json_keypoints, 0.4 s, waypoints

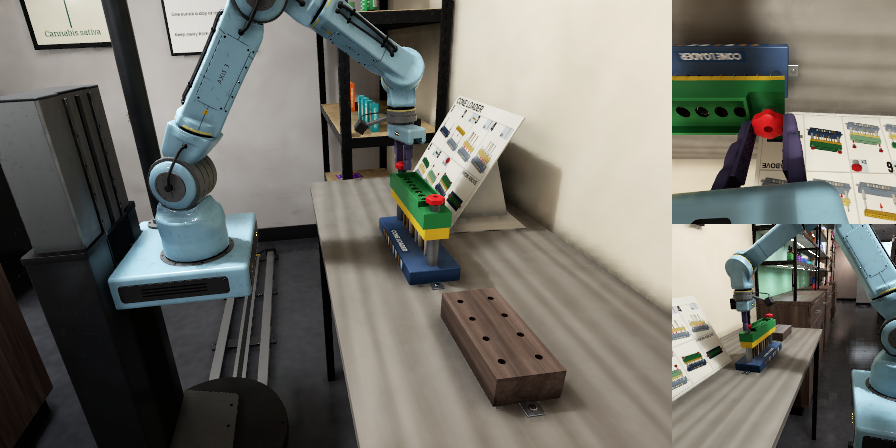R 548 8 171, 0 0 -100, -21 98 0, 30. Base. Camera 295 -897 428, 10 91 -40, 99 -12 -4
{"arm": {"points": [548.1, 8.5, 291.3, 552.9, -16.4, 171.3, 542.6, 32.7, 171.2]}, "base": [0.0, 0.0, 0.000]}

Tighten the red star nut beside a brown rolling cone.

{"arm": {"points": [560.5, 3.8, 293.2, 554.1, -4.8, 173.2, 567.1, 10.6, 173.1]}, "base": [0.0, 0.2, 0.000]}
